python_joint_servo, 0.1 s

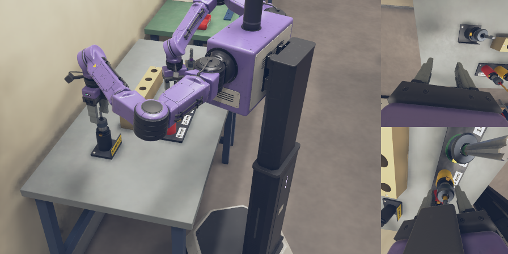R joints 103 18 63 113 -65 -76 155, 371 -6 142, 0 0 -100, -67 -74 0, 52. L joints 93 95 94 120 -47 -118 -103, 389 421 273, 0 0 -100, 20 -98 0, 55. Torso joints 827. Base. Camera -513 1283 1125, 42 -68 -60, -84 -54 1
right.servo_j([1.797, 0.314, 1.107, 1.974, -1.140, -1.332, 2.702])
right.gripper.move(0.052)
left.servo_j([1.628, 1.652, 1.634, 2.098, -0.823, -2.061, -1.798])
left.gripper.move(0.055)
torso.move(0.827)
base.move(0.000, 0.000, 0.000)

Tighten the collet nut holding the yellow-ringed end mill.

right.servo_j([1.817, 0.320, 1.116, 1.984, -1.116, -1.342, 2.702])
left.servo_j([1.628, 1.653, 1.634, 2.097, -0.823, -2.061, -1.799])
